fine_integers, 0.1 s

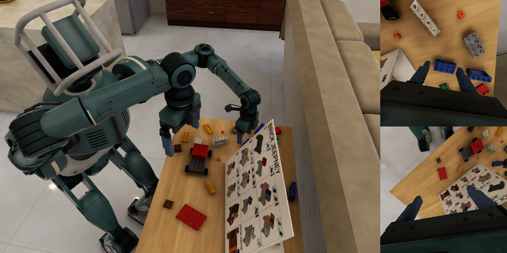R 416 15 402, 0 0 -100, 0 100 0, 110. L 443 413 63, 0 0 -100, 10 100 0, 65. Base. Camera 723 -373 929, -42 58 -70, 83 56 -3
41624,1498,40201,4,31402,6,11000,44264,41292,6257,-1504,-31337,-17,6465,0,0,0

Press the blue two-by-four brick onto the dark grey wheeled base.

41633,1496,40200,-6,31410,1,11000,45880,41790,4758,-1636,-31412,0,6465,4,-3,-3
